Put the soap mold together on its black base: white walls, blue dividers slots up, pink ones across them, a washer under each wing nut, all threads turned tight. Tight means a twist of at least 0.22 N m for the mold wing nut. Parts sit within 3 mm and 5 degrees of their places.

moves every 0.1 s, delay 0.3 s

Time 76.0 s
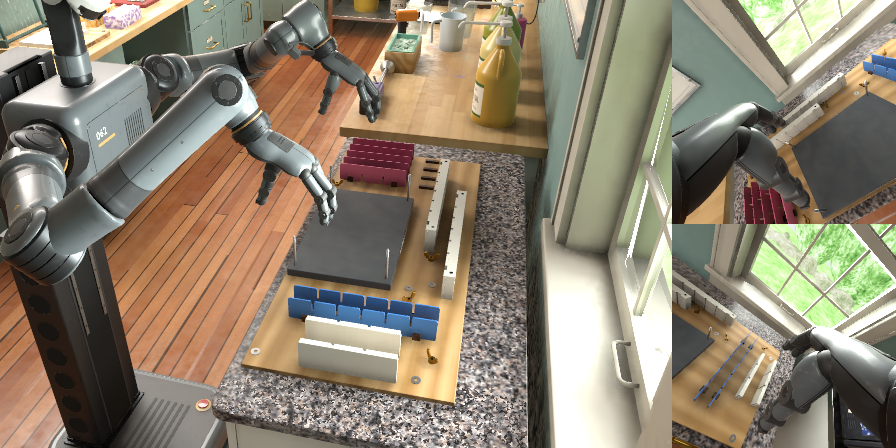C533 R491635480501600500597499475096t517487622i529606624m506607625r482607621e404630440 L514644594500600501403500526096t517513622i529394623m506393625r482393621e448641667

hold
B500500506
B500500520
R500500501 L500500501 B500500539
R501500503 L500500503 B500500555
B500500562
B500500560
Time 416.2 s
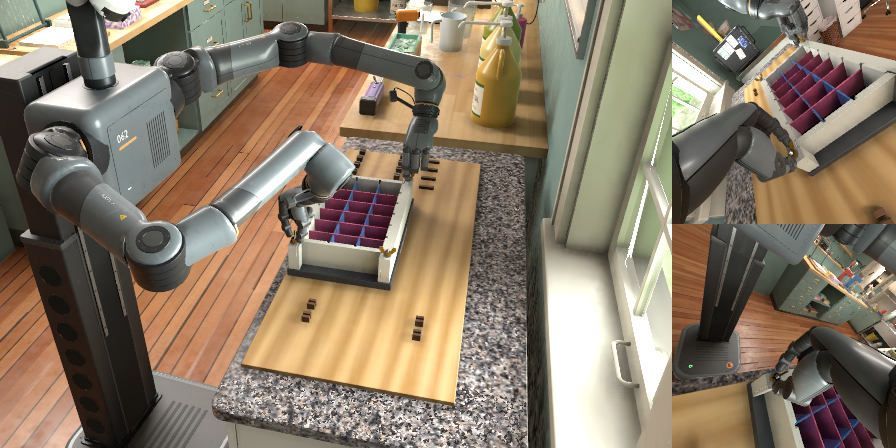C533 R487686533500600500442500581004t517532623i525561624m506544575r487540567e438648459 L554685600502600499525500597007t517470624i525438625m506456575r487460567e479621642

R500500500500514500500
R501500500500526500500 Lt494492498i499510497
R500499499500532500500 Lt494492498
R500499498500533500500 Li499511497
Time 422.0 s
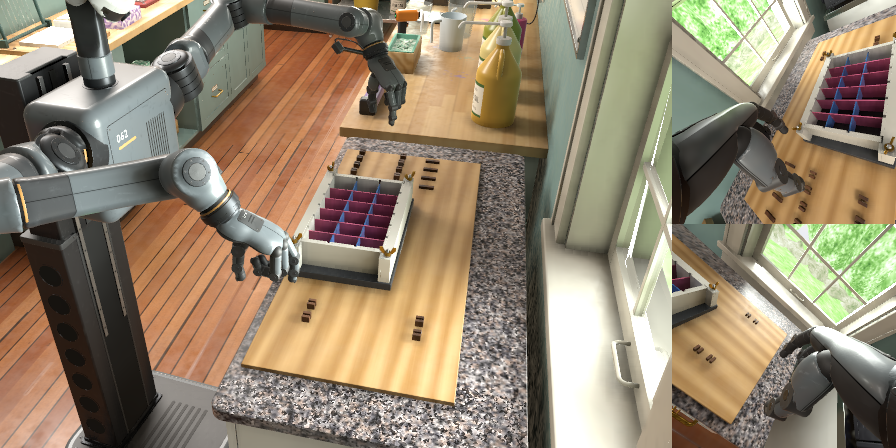C533 R479660463500600500599500483047t516503623i527589625m506544575r487540567e370613434 L537658626500600500439500580047t517497624i527411625m506456574r487460566e440607672

hold
hold
hold
hold
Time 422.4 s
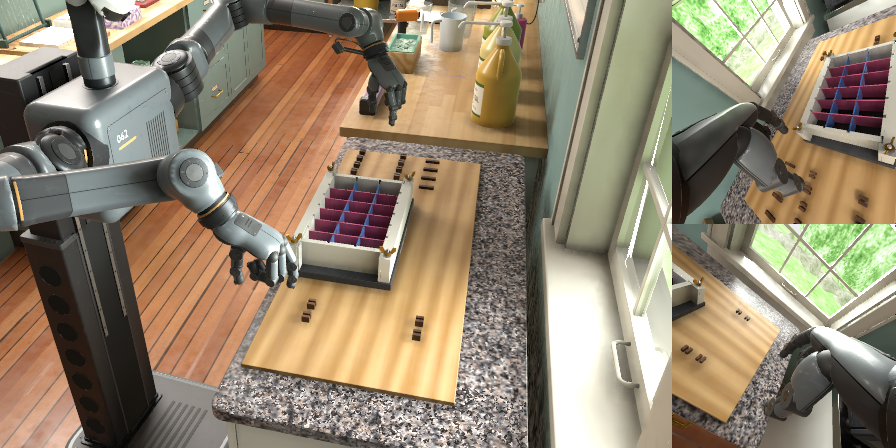C533 R479660460500600500598500478047t516503623i527589625m506544575r487540567e369612435 L537658626500600500439500580047t517497624i527411625m506456574r487460566e440607672

hold
hold
hold
hold
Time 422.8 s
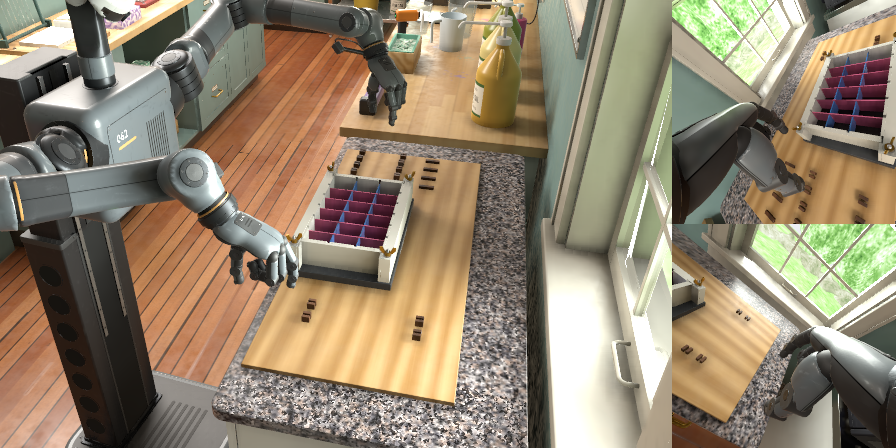C533 R479660460500600500598500479047t516503623i527589625m506544575r487540567e369612435 L537658626500600500439500580047t517497624i527411625m506456574r487460566e440607672

hold
hold
hold
hold
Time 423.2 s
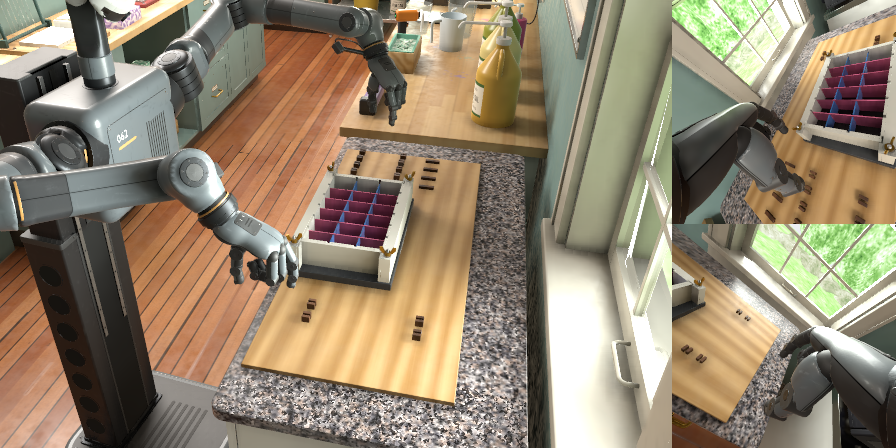C533 R479660460500600500598500479047t516503623i527589625m506544575r487540567e369612435 L537658626500600500439500580047t517497624i527411625m506456574r487460566e440607672

done
